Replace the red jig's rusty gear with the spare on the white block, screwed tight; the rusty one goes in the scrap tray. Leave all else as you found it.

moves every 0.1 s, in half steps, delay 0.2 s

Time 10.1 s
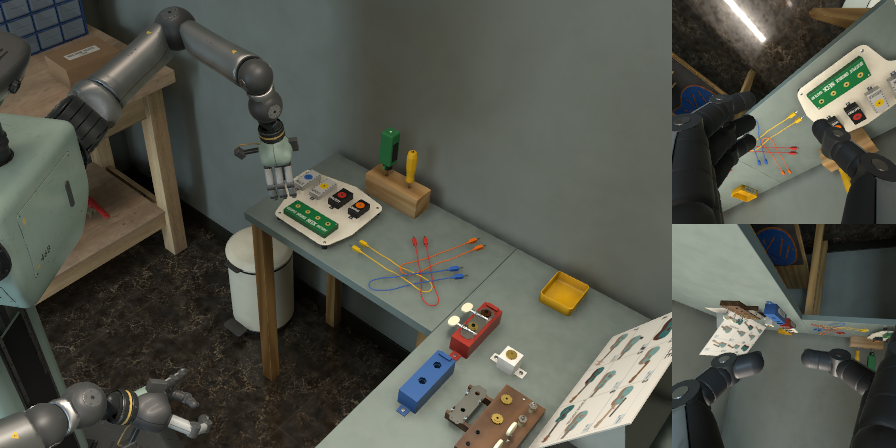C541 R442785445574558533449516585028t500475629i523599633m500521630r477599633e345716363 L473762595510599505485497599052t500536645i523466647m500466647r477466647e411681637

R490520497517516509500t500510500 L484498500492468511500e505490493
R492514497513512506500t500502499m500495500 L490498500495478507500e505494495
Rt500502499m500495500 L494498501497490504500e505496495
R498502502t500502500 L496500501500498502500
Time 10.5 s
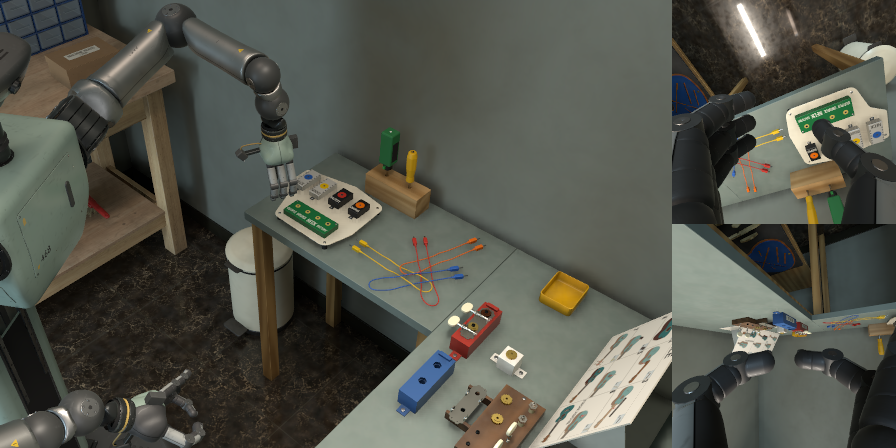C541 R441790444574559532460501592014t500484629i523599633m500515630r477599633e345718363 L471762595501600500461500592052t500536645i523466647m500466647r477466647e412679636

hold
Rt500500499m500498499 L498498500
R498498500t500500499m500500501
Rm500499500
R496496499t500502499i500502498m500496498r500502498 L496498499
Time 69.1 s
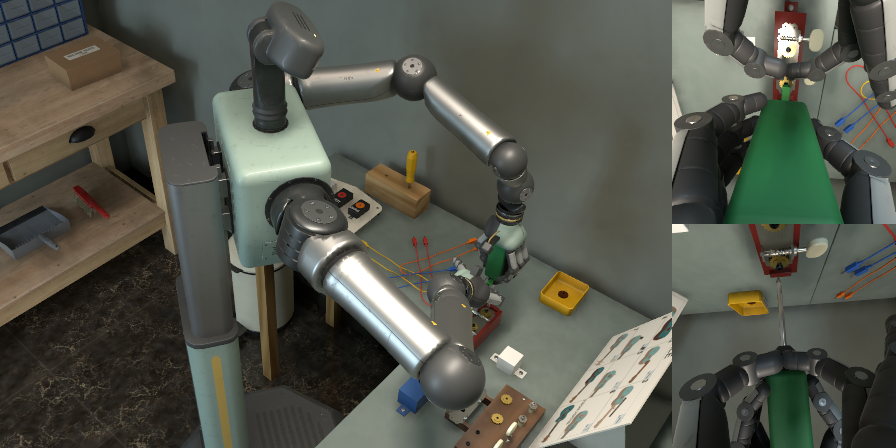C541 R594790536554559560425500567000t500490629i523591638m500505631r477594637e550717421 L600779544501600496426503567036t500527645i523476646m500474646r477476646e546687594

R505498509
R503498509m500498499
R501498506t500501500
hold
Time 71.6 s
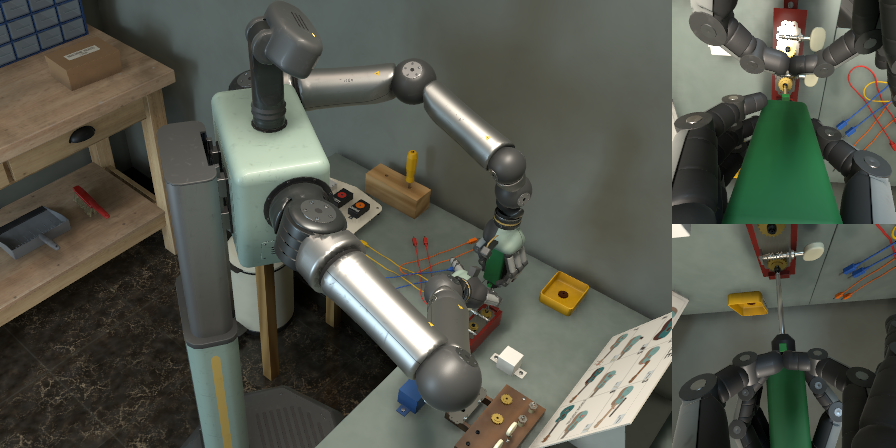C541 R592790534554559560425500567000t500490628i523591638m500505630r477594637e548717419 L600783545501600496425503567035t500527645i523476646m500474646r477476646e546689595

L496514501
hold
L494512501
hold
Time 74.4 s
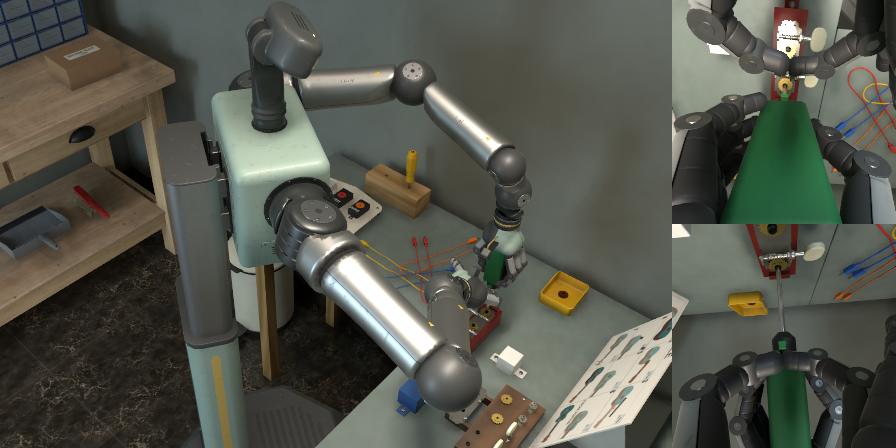C541 R592790534554559560425500567000t500490628i523591638m500505630r477594637e548717419 L600784545501600496424503565035t500527645i523476646m500474646r477477646e546690595

hold
hold
L496514501
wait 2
L496508501
L496504501500502500500
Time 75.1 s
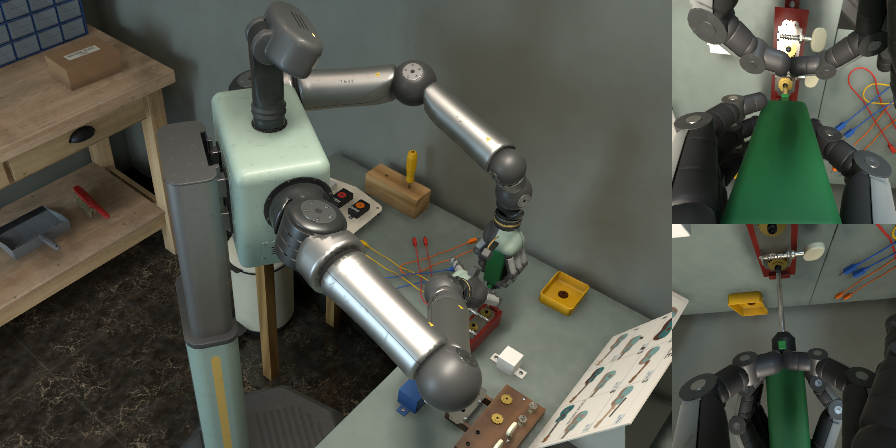C541 R592790534554559560425500567000t500490628i523591638m500505630r477594637e548717419 L600784545501600496424503565035t500527645i523476646m500474646r477477646e546690594

L496500501500492500500
L496498499500478500500
L496498499500462502500
L496498501498450502500
L494498501498448500500e500500498
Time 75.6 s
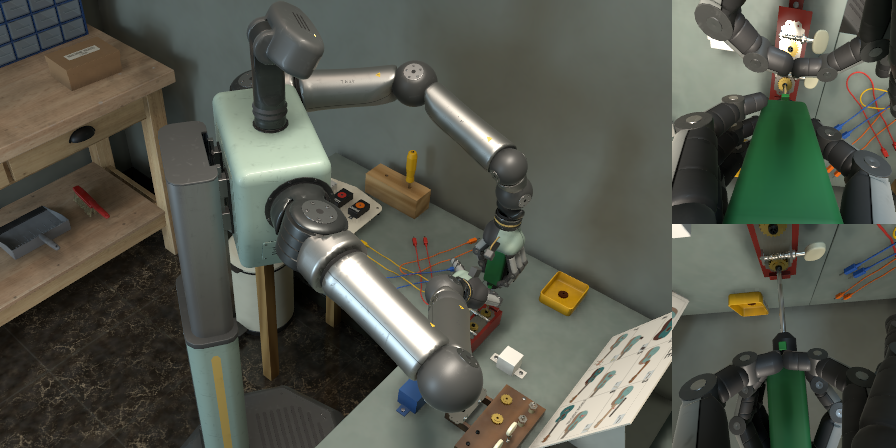C541 R592790534554559560425500567000t500490628i523591638m500505630r477594637e548717419 L600784545500600496416502555036t500527645i523476646m500474646r477477646e547691594

L496498501500456500500
L496496501500484500500
L496496501500508500500t500469487m500518494
L498494502500512500500
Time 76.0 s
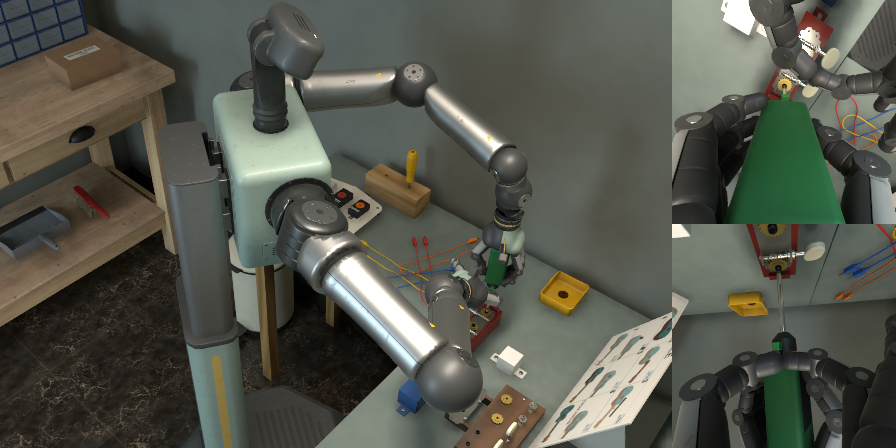C541 R592790534554559560425500567000t500490628i523591638m500505630r477594637e548717419 L600784545501600496403501523036t500527645i523477646m500474646r477477646e547691595

R494498499 L498492502
R482494485e486490488 L496486501
R468492469r500503498 L496482501
R460490458t500494506i500503498m500507506r500504497 L496476501
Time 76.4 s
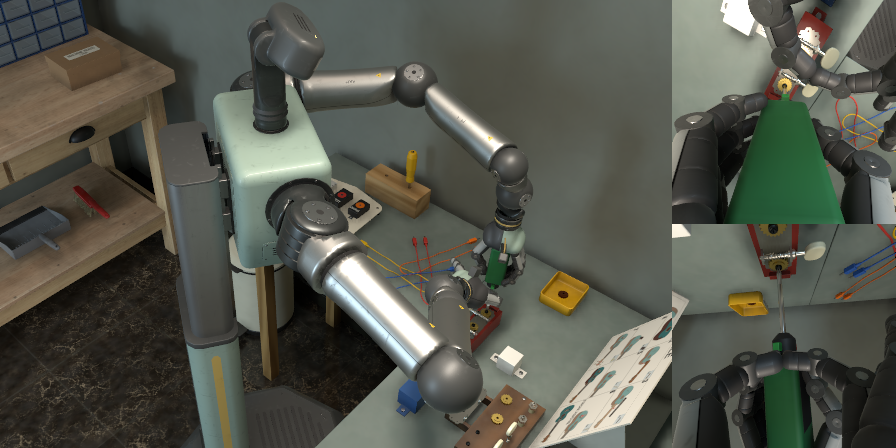C541 R592790534554559560425500567000t500490628i523591638m500505630r477594637e546717418 L600783545500600496404501529036t500527645i523477646m500474646r477477646e546690595

R456490457t500477513i500508494m500527514r500504497 L493470505
R456490457t500461515i500510492m500537514r500505496 L486464524500504500500e494470525
R458490457i500508493m500535510r500504496 L476464549500508500500e488452551
R463490464r500504496 L460468577500510500500e483452584
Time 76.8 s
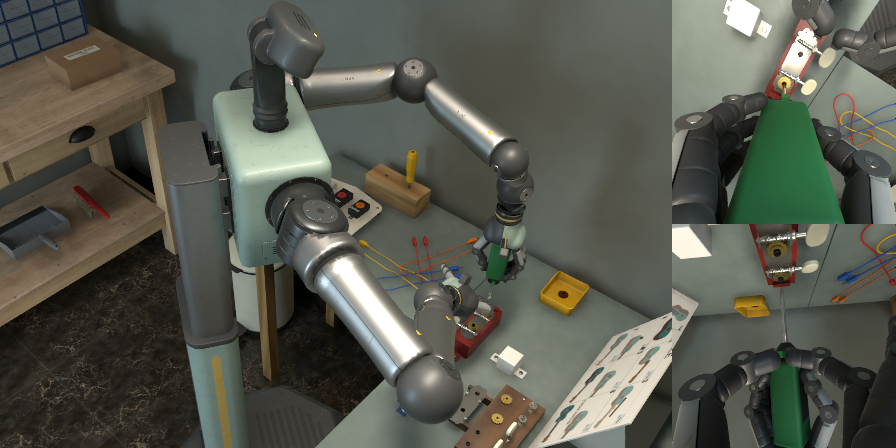C541 R583788524554559560425500567024t500479637i523596635m500520641r477598634e534714409 L600778545500600496405501530036t500527645i523477646m500474646r477477646e546686597

R470492473r500504496 L445476597500512500500e480468608
R482496487m500503500r500502498 L440486604498510500500e475482616
L438492606500510500500e465482610
R498498500i500501500m500500499 L440496604500510500500e459484601
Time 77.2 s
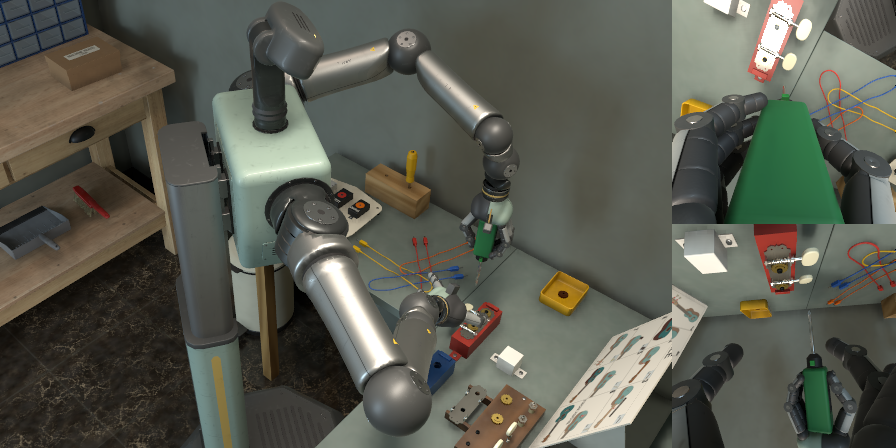C541 R576786517554559560425500567080t500450645i523602629m500548647r477599633e524711405 L590772562501600496407502537036t500527645i523477646m500474646r477477646e541678621

Rr500505495 L438498604500510500500
L436496604500510500500
L436496606502510502500
L438496606502508502500e433492585
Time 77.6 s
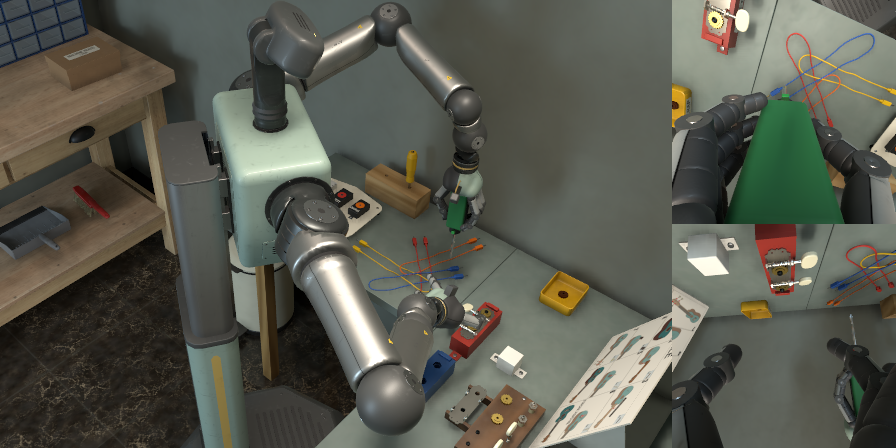C541 R576786517554559560425500567079t500451645i523603629m500548646r477597634e523711404 L577772585501600496410503544036t500527645i523477646m500474646r477477646e529675644

R498500502 L438496604500508500500e425494580
L438496604500510500500e420502577
L438496606500510500500e414508572
L438496606502510500500e411512568
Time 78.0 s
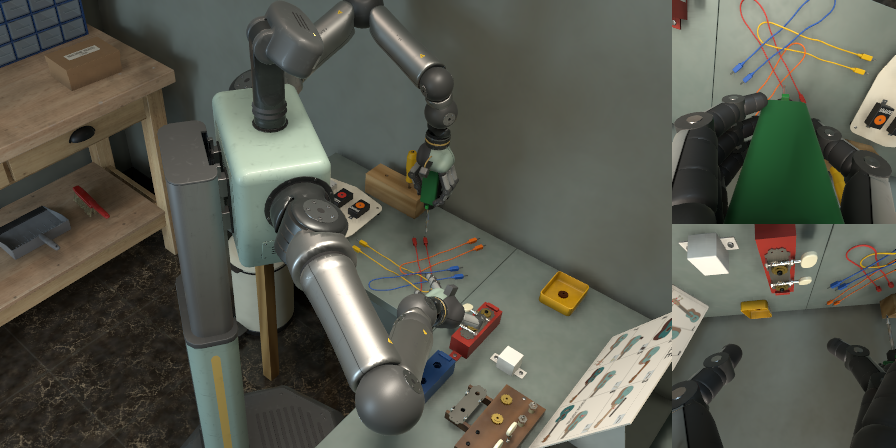C541 R576786517554559560425500567079t500451645i523603629m500548646r477598633e524711404 L563772608501600496414503550036t500527645i523477646m500474646r477477646e512675663

L438496604502510500500e408514559
L440498604500510502500e405518553
L444498605500508502500e406522545
L456498603502508500500e418524534
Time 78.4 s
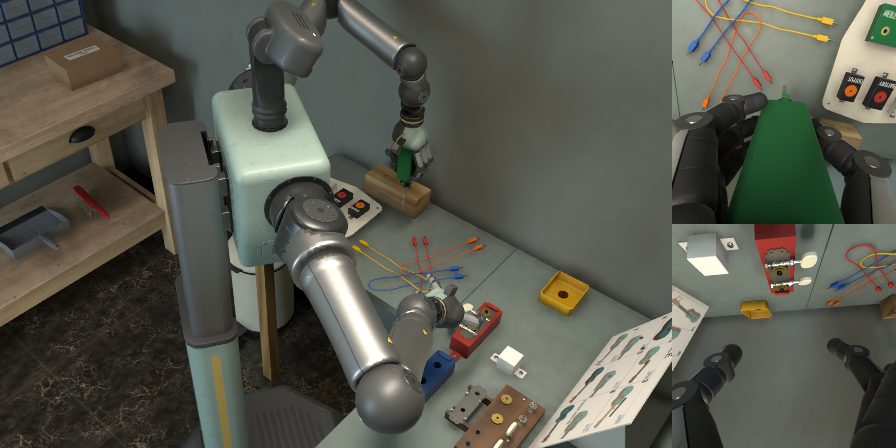C541 R576786517554559560425500567079t500451645i523603629m500548646r477598633e524711404 L550772630501600496418503557036t500527645i523477646m500474646r477477646e491678677

L475500599502508500500e438522523
L492502596500508500500e460516512
L505504590500506502500
L514504583502506500500
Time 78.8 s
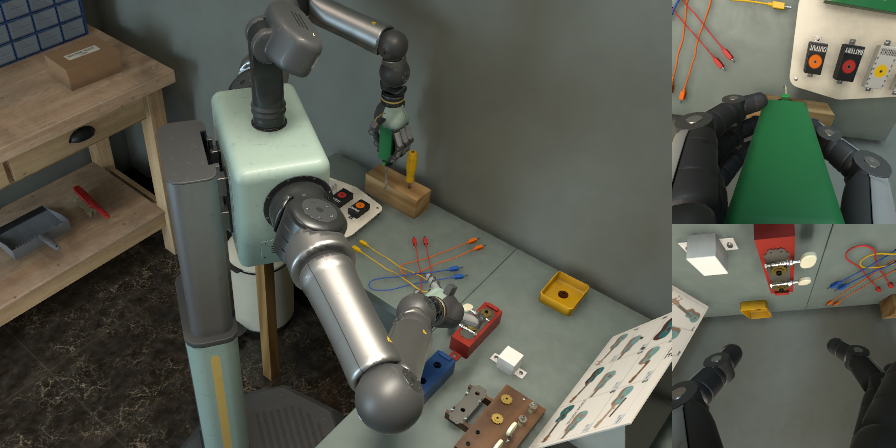C541 R576786517554559560425500567079t500451645i523603629m500548646r477598633e524711404 L542773653500600495421503562036t500527645i523477646m500474646r477477646e475684682

L517506577502506500500
L515504565502504500500
L511500546502502500500
L505498523
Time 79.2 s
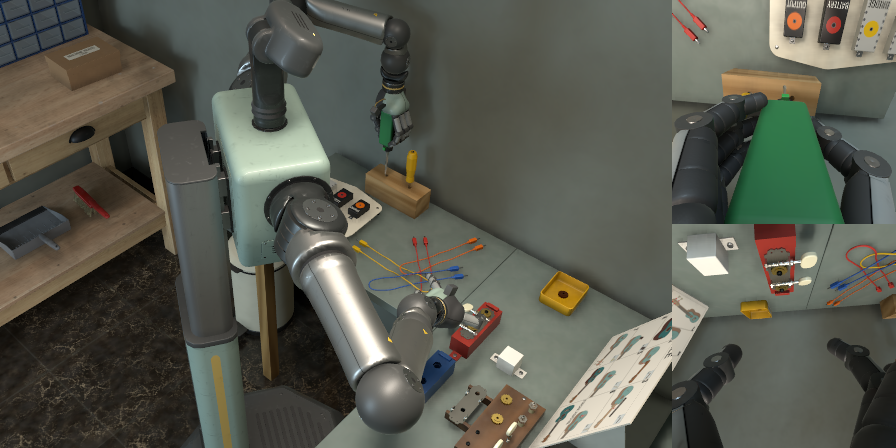C541 R576786517554559560425500567079t500451645i523603629m500548646r477598633e524711404 L544775671500600495424503565036t500527645i523477646m500474646r477477646e475685683

hold
hold
hold
hold
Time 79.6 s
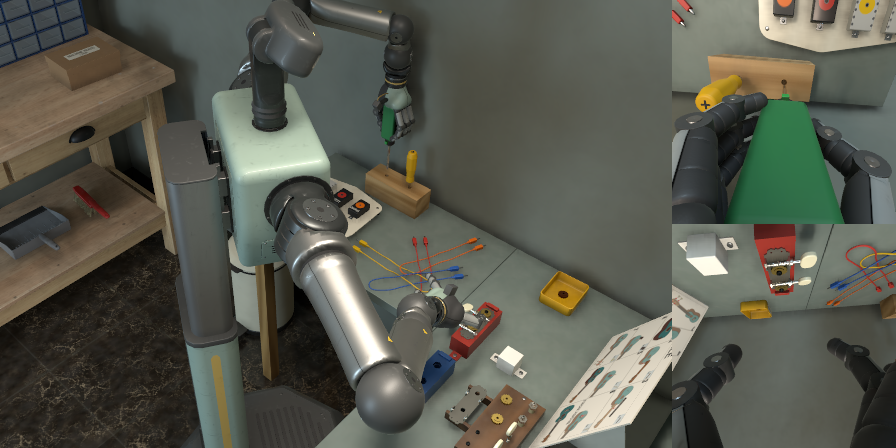C541 R576786517554559560425500567079t500451645i523603629m500548646r477598633e524711404 L545775676499600495425502566036t500527645i523477646m500474646r477477646e476685683

hold
L500496498
R499500496 L501496494
hold
hold
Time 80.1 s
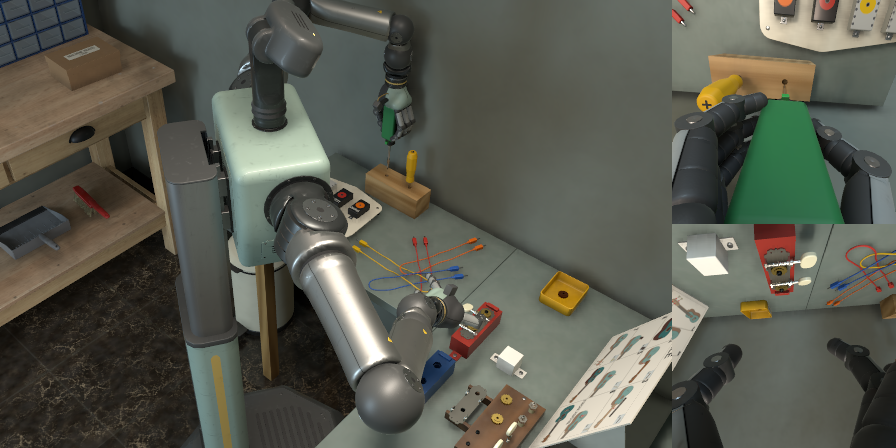C541 R576786517554559560425500567079t500451645i523603629m500548646r477598633e524711404 L546775676499600496425502566036t500527645i523477646m500474646r477477646e476685683

hold
L496510501
L496522501
L496526501
L496524499
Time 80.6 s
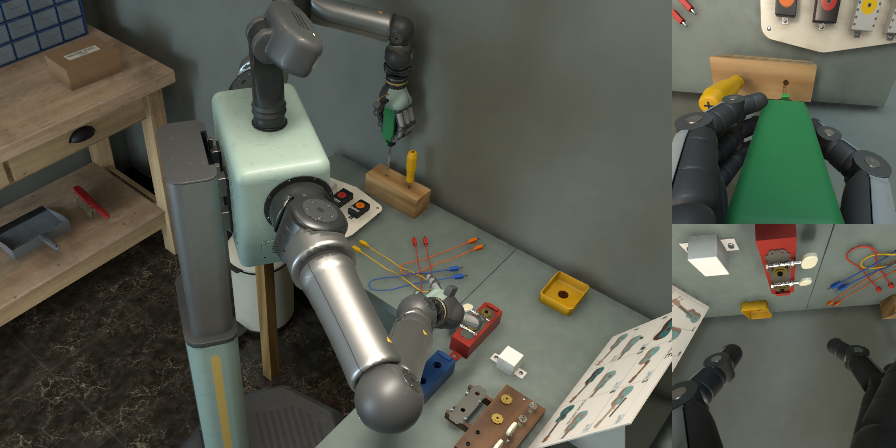C541 R576786516554559560425500567079t500451645i523603629m500548646r477598633e523711404 L546777676499600496425502566036t500527645i523477646m500474646r477477646e476686683

L496524497
L498524498e508502499
L498532500
L498542498
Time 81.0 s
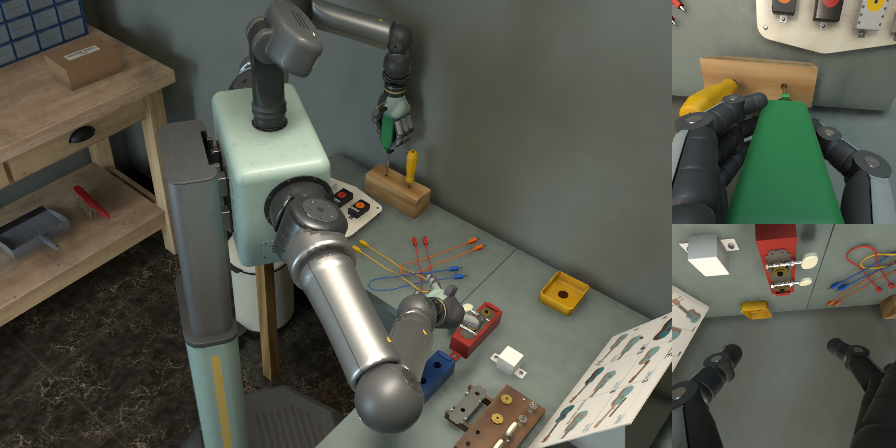C541 R576786517554559560425500567079t500451645i523603629m500548646r477598633e524710404 L545784676499600496425502566036t500527645i523477646m500474646r477477646e477688683

L498546498e512528502
L498540500e510528501
R498498500 L496530499e504522503
L498516498
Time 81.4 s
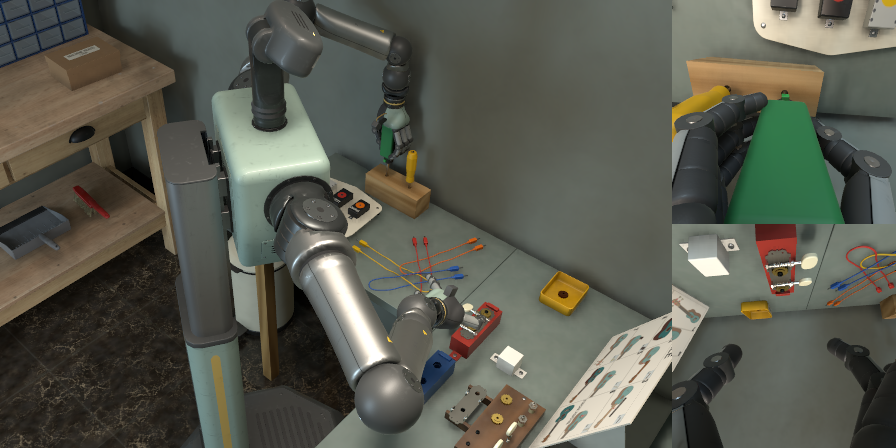C541 R576787517554559560425500567079t500451645i523603629m500548646r477598633e523711404 L546793676499600496425502566036t500527645i523477646m500474646r477477646e479693683

L498506498
hold
L498498500498502500500
hold
